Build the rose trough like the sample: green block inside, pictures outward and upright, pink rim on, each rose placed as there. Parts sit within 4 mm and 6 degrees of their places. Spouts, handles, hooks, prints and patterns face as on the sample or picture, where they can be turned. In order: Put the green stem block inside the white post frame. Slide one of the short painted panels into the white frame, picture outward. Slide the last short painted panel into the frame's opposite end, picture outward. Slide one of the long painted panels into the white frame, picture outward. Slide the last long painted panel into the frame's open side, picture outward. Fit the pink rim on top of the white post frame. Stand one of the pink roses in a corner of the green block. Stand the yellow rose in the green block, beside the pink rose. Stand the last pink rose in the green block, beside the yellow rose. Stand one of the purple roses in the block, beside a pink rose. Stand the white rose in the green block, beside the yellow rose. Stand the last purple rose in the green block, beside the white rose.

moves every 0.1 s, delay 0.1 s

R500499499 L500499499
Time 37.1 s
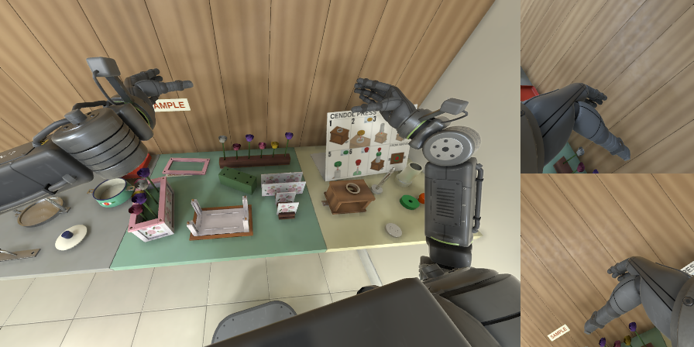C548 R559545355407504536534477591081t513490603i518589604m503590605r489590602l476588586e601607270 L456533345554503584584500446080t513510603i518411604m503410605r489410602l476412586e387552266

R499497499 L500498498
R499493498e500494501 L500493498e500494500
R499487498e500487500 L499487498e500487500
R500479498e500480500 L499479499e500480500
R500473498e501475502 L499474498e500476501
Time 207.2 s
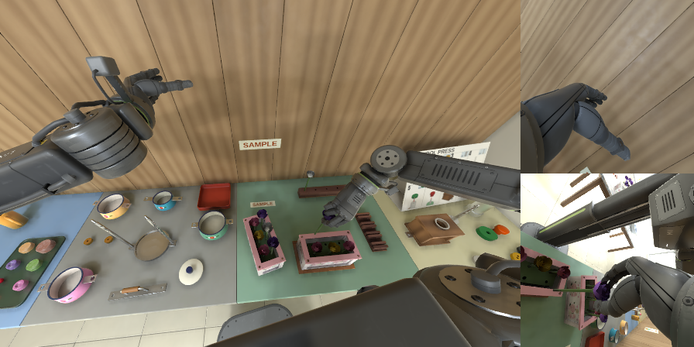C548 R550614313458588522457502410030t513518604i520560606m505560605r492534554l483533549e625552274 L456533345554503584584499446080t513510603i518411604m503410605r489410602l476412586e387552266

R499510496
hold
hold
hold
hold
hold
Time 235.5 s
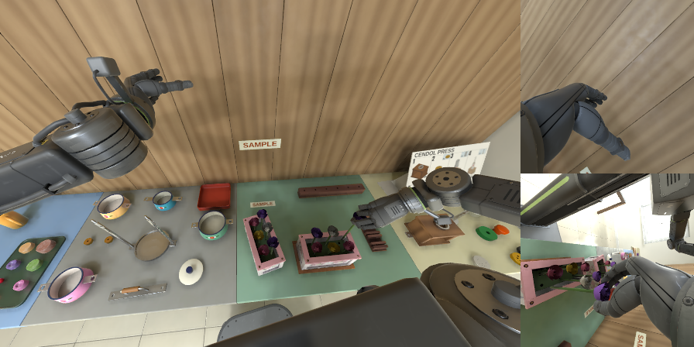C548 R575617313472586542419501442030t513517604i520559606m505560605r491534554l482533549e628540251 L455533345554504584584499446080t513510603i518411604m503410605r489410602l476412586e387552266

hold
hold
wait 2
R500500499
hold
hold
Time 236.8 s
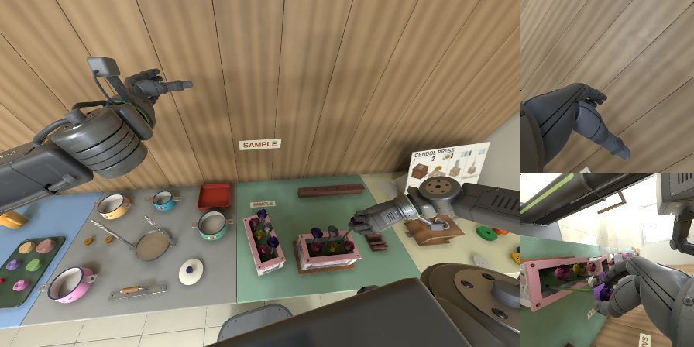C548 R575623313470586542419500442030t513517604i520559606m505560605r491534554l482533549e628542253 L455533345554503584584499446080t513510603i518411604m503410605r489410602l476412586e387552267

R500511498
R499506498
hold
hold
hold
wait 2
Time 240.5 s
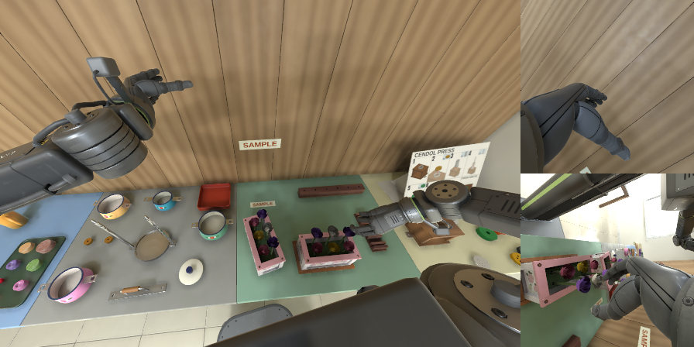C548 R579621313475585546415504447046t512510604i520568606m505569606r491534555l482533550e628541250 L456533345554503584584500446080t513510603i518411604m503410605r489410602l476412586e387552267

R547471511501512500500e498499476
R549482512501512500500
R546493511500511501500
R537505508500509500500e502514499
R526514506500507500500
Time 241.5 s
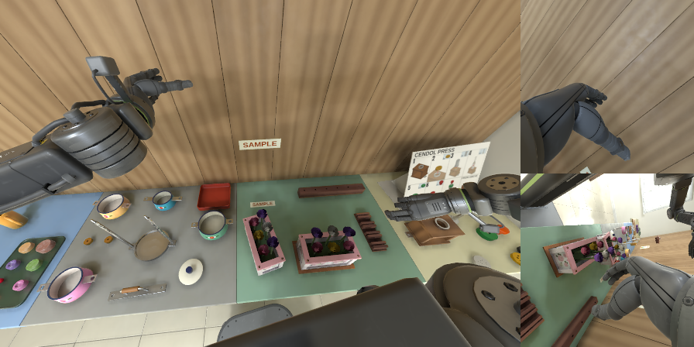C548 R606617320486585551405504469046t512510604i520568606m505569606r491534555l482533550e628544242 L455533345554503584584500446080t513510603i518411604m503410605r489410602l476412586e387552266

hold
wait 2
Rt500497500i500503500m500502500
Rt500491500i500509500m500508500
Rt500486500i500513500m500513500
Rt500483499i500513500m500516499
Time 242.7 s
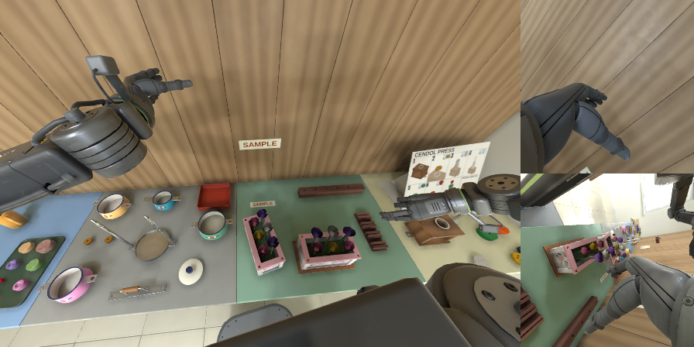C548 R605617320487585551405504469081t512489603i520588605m506589605r491534555l482533550e628544242 L455533345554503584584499446080t513510603i518411604m503410605r489410602l476412586e387552267

hold
hold
hold
hold
hold
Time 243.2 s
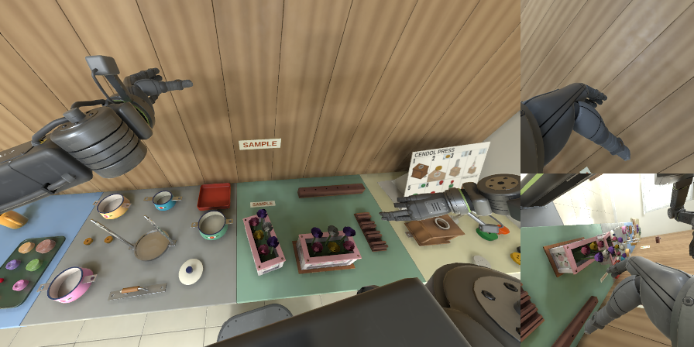C548 R605617320487585551405504469081t512490603i520589604m506589605r491534555l482533550e628544242 L455533345554503584584499446080t513510603i518411604m503410605r489410602l476412586e387552267

done
